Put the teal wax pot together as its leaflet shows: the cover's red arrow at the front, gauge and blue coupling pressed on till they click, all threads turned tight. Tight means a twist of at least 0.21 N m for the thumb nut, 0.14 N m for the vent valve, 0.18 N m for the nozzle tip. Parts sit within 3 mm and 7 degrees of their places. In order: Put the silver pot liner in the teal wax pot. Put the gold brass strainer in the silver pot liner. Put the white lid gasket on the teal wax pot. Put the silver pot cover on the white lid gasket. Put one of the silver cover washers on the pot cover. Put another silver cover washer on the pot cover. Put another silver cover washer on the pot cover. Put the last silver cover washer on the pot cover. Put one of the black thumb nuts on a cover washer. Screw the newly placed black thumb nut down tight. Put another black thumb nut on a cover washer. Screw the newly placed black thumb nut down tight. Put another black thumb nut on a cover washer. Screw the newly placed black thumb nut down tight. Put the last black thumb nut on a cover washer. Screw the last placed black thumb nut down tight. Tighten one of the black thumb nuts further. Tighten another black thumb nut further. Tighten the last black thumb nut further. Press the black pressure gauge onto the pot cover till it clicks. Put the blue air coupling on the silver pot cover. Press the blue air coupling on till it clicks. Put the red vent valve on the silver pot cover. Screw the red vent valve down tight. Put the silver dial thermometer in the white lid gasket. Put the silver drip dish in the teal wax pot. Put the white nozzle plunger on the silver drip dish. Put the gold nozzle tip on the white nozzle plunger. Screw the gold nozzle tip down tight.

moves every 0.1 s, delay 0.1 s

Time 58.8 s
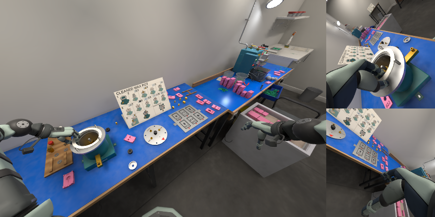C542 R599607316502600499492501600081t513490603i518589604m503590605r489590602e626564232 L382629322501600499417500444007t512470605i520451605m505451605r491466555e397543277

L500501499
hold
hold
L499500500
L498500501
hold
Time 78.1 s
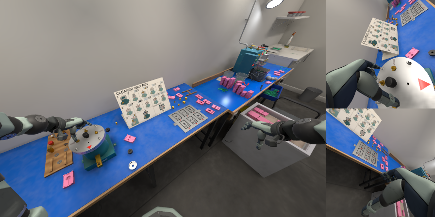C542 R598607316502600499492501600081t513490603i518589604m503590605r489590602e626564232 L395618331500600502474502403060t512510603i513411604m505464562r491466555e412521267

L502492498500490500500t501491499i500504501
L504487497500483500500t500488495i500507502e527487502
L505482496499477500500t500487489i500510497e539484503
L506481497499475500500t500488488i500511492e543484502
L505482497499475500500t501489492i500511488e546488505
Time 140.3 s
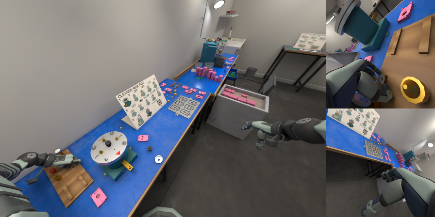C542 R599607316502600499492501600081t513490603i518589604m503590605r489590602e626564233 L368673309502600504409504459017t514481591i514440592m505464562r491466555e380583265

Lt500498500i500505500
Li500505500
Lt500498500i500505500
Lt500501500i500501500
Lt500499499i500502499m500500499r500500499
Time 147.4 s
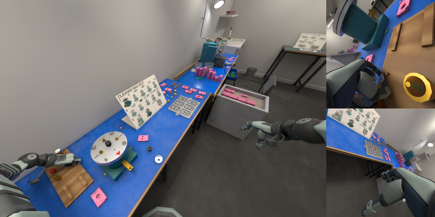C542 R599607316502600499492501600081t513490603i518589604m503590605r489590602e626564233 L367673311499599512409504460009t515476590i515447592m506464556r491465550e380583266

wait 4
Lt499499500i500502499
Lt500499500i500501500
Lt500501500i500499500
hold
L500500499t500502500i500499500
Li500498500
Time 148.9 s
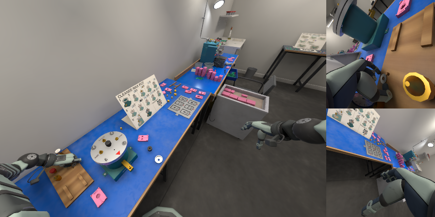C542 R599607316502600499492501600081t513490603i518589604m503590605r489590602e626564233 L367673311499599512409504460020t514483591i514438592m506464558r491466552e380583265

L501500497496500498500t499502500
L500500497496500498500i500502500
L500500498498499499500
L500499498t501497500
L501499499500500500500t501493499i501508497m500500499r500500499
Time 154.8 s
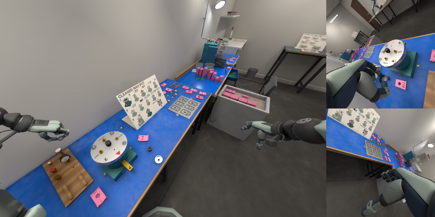C542 R599606317502600499492501600081t513490603i518589604m503590605r489590602e627564232 L387606313500600500411500455009t514476590i515447591m506463555r491465550e402528268

B517473524
B521467529
B525462534
B528458539
B531453543
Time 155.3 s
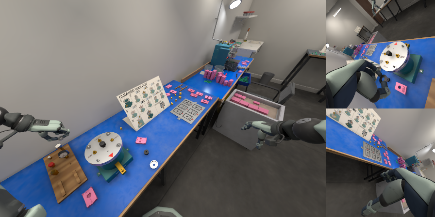C542 R599607317502600499492501600081t513490603i518589604m503590605r489590602e624564230 L386606313500600500411500455009t514476590i515447592m506463555r491465550e400528268

B533450546
B535447549
B537444552
B538443552
B538443553
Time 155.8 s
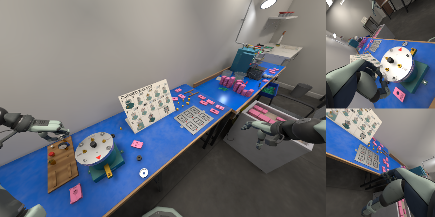C542 R599607317502600499492501600081t513490603i518589604m503590605r489590602e623563229 L386606313500600500411500455009t514476590i515447592m506463555r491465550e400528268

B538443553
B538443552
B537445550
B535448548
B532452545
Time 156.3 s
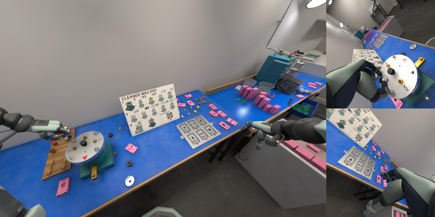C542 R598607317501600499492501600081t513490603i518589604m503590605r489590602e623563229 L386606313500600500411500455009t514476590i515447592m506463555r491465550e399528267

B530455541
B526460536
B522465532
B519471527
B515477522
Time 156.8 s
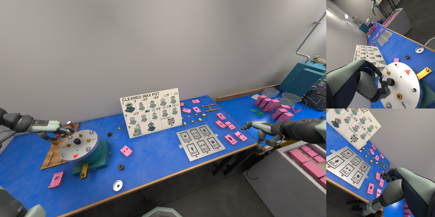C542 R598607316501600499492501600081t513490603i518589604m503590605r489590602e624564230 L386606313500600500411500455009t514476590i515447592m506463555r491465550e400528266

B511483516
B506490509
hold
hold
hold
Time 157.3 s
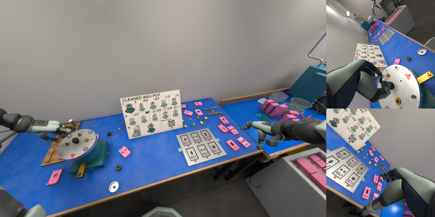C542 R598607316501600499492501600081t513490603i518589604m503590605r489590602e626564232 L386606313500600500411500455009t514476590i515447592m506463555r491465550e401528266

hold
hold
hold
hold
hold
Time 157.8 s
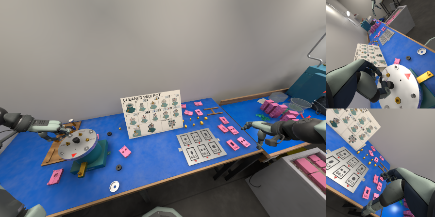C542 R598607316502600499492501600081t513490603i518589604m503590605r489590602e626563232 L386606313500600500411500455009t514476590i515447592m506463555r491465550e402528267

L499500498
L497505497501502500500
L495511494502504500500
L490519490503507500500
L486527487503510500500e481519498
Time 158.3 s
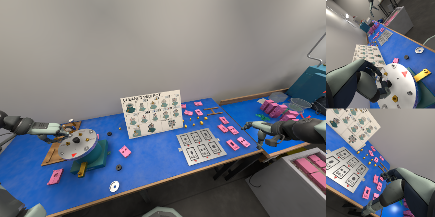C542 R598607316502600499492501600081t513490603i518589604m503590605r489590602e626564232 L384610312500600502409501459009t514476590i515447592m506463555r491465550e400530267

L485530487504511500500e480521497
L488528489504509499500
L492521492502506500500
L496513495501503500500
L500505498
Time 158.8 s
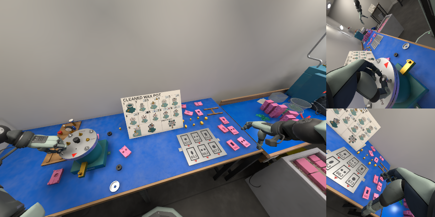C542 R599607316502600499492501600081t513490603i518589604m503590605r489590602e627564233 L379624307502600507403503474009t514476590i515447592m506463555r491465550e392540267

hold
L501499499500500501500
hold
hold
L500500500496500499500
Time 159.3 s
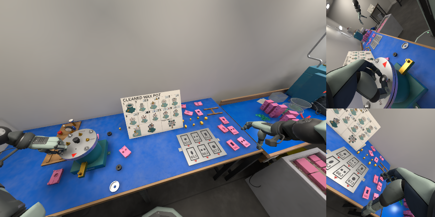C542 R599607316502600499492501600081t513490603i518589604m503590605r489590602e626564233 L378625306501600507403503475009t514476590i515447592m506463555r491465550e392541268

L499501500493500498500
L499502500492500497500
L499501500492500498500
L500500499495500499500
hold
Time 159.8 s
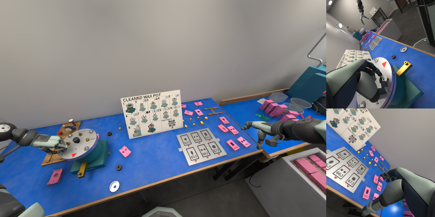C542 R599607316502600499492501600081t513490603i518589604m503590605r489590602e627564232 L378626306505600495403503474009t514476590i515447592m506463555r491465550e389546267

hold
L500499499
hold
L500500499499500500500
L501499500496500499500
L501499500493500499500
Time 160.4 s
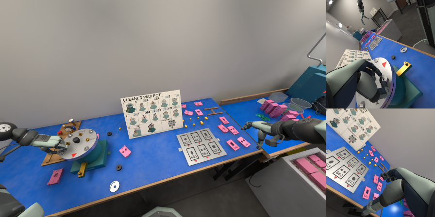C542 R599607316502600499492501600081t513490603i518589604m503590605r489590602e626564233 L378626306505600494403503474009t514476590i515447592m506463555r491465550e388546267

L500501499492499499500
L500503499494499499500
L500503499497500500500
L501503499
L501501499
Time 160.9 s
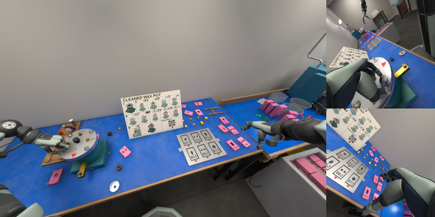C542 R599607316502600499492501600081t513490603i518589604m503590605r489590602e626564232 L378627306506598483404502474009t514476590i515447592m506463555r491465550e387550267

hold
hold
L500501499
L500503499
L500505499
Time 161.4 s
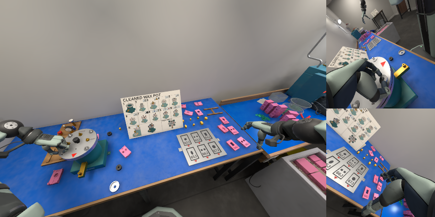C542 R599607316502600499492501600081t513490603i518589604m503590605r489590602e626564232 L378628307506598482403501474009t514476590i515447592m506463555r491465550e387550267

L501505499
L501503498
L500501498
L500500499
hold
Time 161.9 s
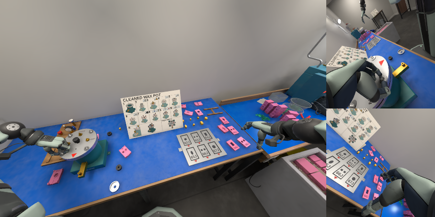C542 R599607316502600499492501600081t513490603i518589604m503590605r489590602e626564232 L378630306506598482404501474009t514476590i515447592m506463555r491465550e386552268

hold
Lt499499499i501503499
Li500501500
Lt500501500i500499500
hold
Li500499500
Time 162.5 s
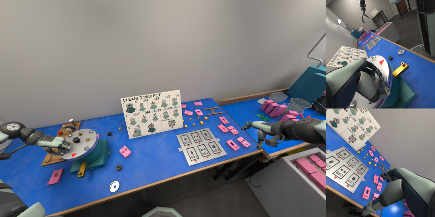C542 R599607316502600499492501600081t513490603i518589604m503590605r489590602e626564232 L378630306506598483404501474009t514476590i515446592m506463555r491465550e386552268

Lt500504500i499496500m500500502r500501502
Lt499507501i499493500m500501504r500501504
Lt499506501i499493500m500500505r500501504
Lt500503500m500500504r500500504
Lm500500503
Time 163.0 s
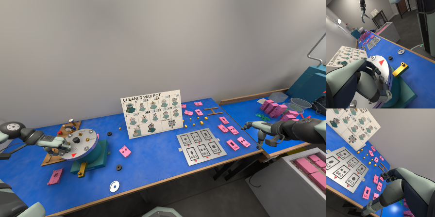C542 R599607316502600499492501600081t513490603i518589604m503590605r489590602e626564232 L378630306506598483404501474019t514483591i514439592m506463560r491466553e386552268

hold
hold
L501496499
L501490499
L501482498
L501477498
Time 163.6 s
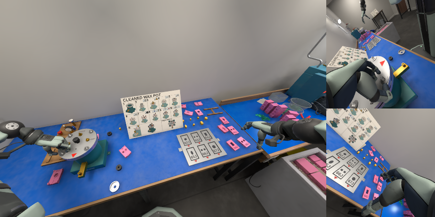C542 R599607316502600499492501600081t513490603i518589604m503590605r489590602e626564232 L378628306506598483403501474020t514483591i514438592m506463562r491466555e387551267

L501479499
L500483499
L500491499
hold
hold
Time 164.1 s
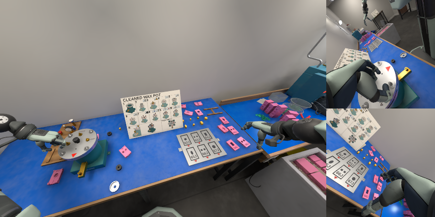C542 R599607316502600499492501600081t513490603i518589604m503590605r489590602e626564233 L378619306506598483404501474020t514483591i514438592m506463562r491466555e387547264

Lt500500501i500499501m500500501
Lt500504507i500493508m499499511
Lt500514513i501483513m498492528
Lt501523512i504477511m499468540
Lt501524506i506481505m500450533
Lt499515501i505492501m501459517
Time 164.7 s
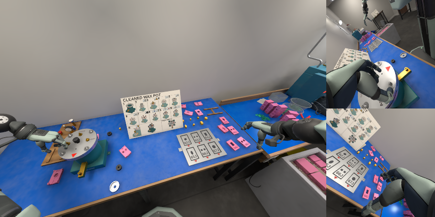C542 R599607316502600499492501600081t513490603i518589604m503590605r489590602e626564232 L378619306506598483404501474043t514495603i514421605m504457589r491466555e387547264

Lt498507499i503497499m502474502
Lm501489499
hold
L501497501500498500500t499497501i501505501m500505500
L502495504500493500500t500493501i501509501m500511500
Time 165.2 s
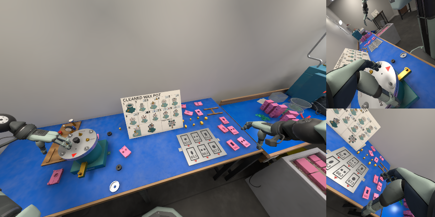C542 R599607316502600499492501600081t513490603i518589604m503590605r489590602e626564232 L378619306506598483404501474081t513510603i519412604m505412605r491466555e387547264

L504492509501486500500t500490501i500512501m500512500
L507490514502478501500t500489500i500511500m500511500
L508491518502473501500t500489500i500510500m500505500
L509493520502470502500t500490500i500504500m500505500
L509496521501469502500t500495500i500504500m500504500
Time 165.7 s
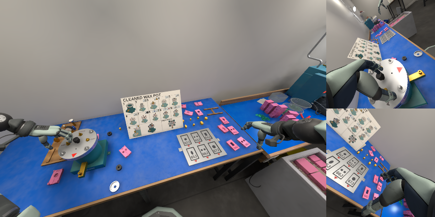C542 R599607316502600499492501600081t513490603i518589604m503590605r489590602e626564233 L381616313510599487417502444059t513498604i520426605m505426605r491466555e391539263

L508498521501469502500t500496500m500502500
L508499521502469502500t500485499i499509500m500508499r500500499
L509499520502469503500t500499500i500501500m500501500r500500501
L510499521501469503500
L510499521501469502500
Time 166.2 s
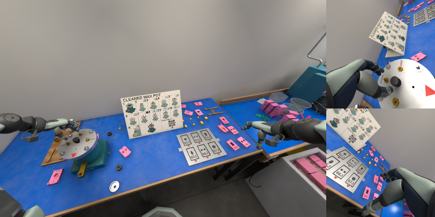C542 R599607316502600499492501600081t513490603i518589604m503590605r489590602e626564232 L385615326511599496464501407039t513485604i519434606m505433605r491466555e404526266

L509501521500469503500m500499500
L509502521500469503500
L509504522500469502500
L509506522500469502500
L509508522500469502500
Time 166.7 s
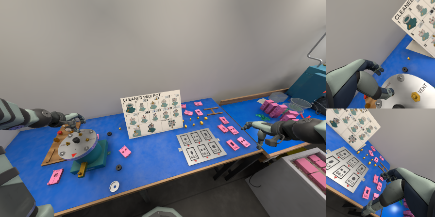C542 R598607316502600499492501600081t513490603i518589604m503590605r489590602e626564233 L390616339507600502523500403048t513491605i520431605m505430605r491466556e420520274

L509509522500468502500
L509513522499468502500
L509517521499468502500
L509521521499468501500
L508523522499468501500
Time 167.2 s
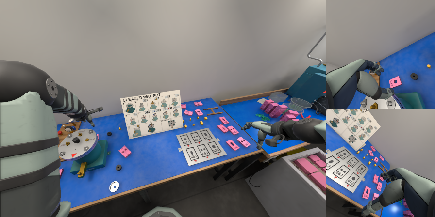C542 R598607316502600499492501600081t513490603i518589604m503590605r489590602e626564232 L394622352502600503575501433048t513491605i520431605m505430605r491466556e439527289

L507524521499469501500
L507526519498470500500
L505527515499475500500
L503528510500484500500
L501525505500491500500
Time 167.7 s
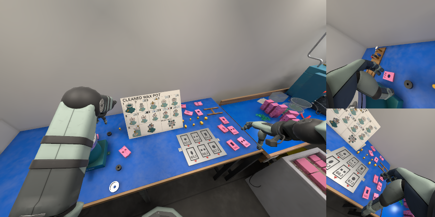C542 R598607316501600499492501600081t513490603i518589604m503590605r489590602e626564232 L399636363499600500599501483048t513491605i520431605m505430605r491466556e447549303

L499518500
L499510499
L499504499
hold
hold
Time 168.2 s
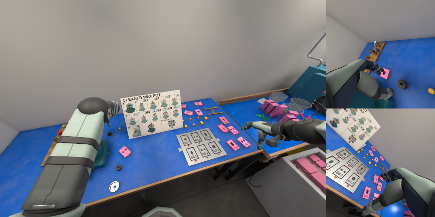C542 R598607316501600499492501600081t513490603i518589604m503590605r489590602e626564232 L399645365499600500600501491048t513491605i520431605m505430605r491466556e447558306

hold
hold
hold
L498499499
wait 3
L498504499
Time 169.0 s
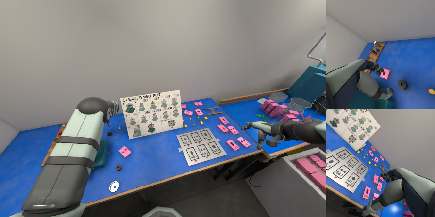C542 R598607316501600499492501600081t513490603i518589604m503590605r489590602e626564232 L399645365499600500600501491048t513491605i520431605m505430605r491466556e447558306

L498508500
L498513500
L498517500
L499520499
L499520499
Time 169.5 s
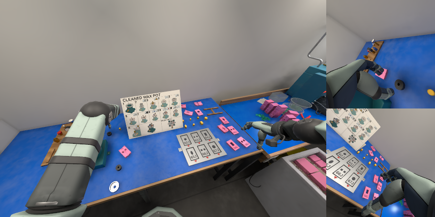C542 R598607316501600499492501600081t513490603i518589604m503590605r489590602e626564232 L398652365499600500600501491048t513491605i520431605m505430605r491466556e446563307

L499519499
L500519499
L499520498
L499520498
L499519499
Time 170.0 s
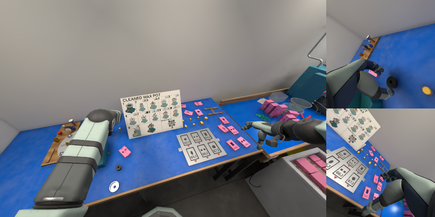C542 R598607316501600499492501600081t513490603i518589604m503590605r489590602e626564232 L398663365499600500600501491048t513491605i520431605m505430605r491466556e445572308

L499517499
L499513498
L499508498
hold
hold
